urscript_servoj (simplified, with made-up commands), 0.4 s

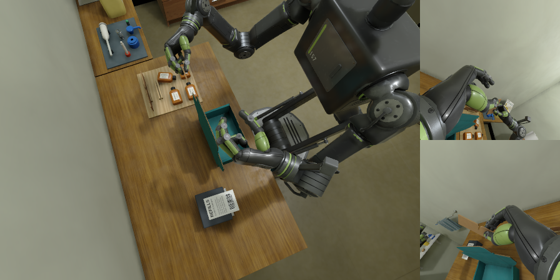R joints 33 13 6 109 66 -79 50, 525 -115 1095, 1 96 -27, 100 0 1, 0, tips 16 40 124, 23 54 125, 7 52 126, -10 42 56, -22 41 51. L joints 30 13 14 128 67 -70 74, 459 139 1211, 15 -98 10, -98 -16 -8, 33, tips 15 -22 124, 24 -71 125, 6 -71 125, -10 -41 66, -21 -40 60. Torso joints 398. Base. Camera 561 299 1631, -8 -30 -95, -95 30 -1
right: servoj([0.5838, 0.2346, 0.1053, 1.9028, 1.1575, -1.3869, 0.8799])
right: rq_move(255)
right: set_thumb([0.016, 0.040, 0.124])
right: set_index([0.023, 0.054, 0.125])
right: set_middle([0.007, 0.052, 0.126])
right: set_ring([-0.010, 0.042, 0.056])
right: set_little([-0.022, 0.041, 0.051])
left: servoj([0.5229, 0.2337, 0.2356, 2.2404, 1.1750, -1.2205, 1.2838])
left: rq_move(166)
left: set_thumb([0.015, -0.022, 0.124])
left: set_index([0.024, -0.071, 0.125])
left: set_middle([0.006, -0.071, 0.125])
left: set_ring([-0.010, -0.041, 0.066])
left: set_little([-0.021, -0.040, 0.060])
set_torso([0.398])
set_base([0.000, 0.000, 0.0000])

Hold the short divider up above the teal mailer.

right: servoj([0.5380, 0.2124, -0.0472, 2.1024, 1.1333, -1.1029, 1.2420])
right: set_thumb([0.017, 0.057, 0.118])
right: set_index([0.022, 0.047, 0.123])
right: set_middle([0.006, 0.042, 0.121])
right: set_little([-0.021, 0.041, 0.052])
left: servoj([0.5889, 0.2327, -0.0087, 2.1651, 1.1342, -1.0853, 1.4016])
left: set_little([-0.021, -0.039, 0.060])
set_base([0.000, 0.000, -0.0002])
